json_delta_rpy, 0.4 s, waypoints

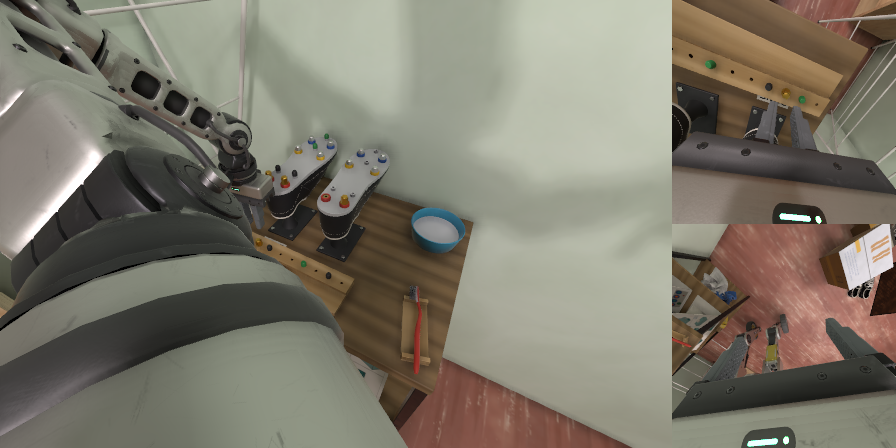R 379 -270 263, 0 0 -100, 0 -100 0, 110. L 168 552 98, 0 0 -100, -61 80 -1, 20. Base. Head 58 44. Camera 84 69 527, 38 61 -69, 85 -53 0

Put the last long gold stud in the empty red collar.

{"right": {"position": {"x": 0.8, "y": 0.9, "z": -0.7}}, "left": {"position": {"x": -2.4, "y": 1.6, "z": -38.2}, "rotation": {"roll": 0.2, "pitch": 0.4, "yaw": 21.1}}, "base": {"forward": -0.2, "left": 0.1, "turn_left": 0.0}, "head": {"pan": 0.7, "tilt": -0.3}}
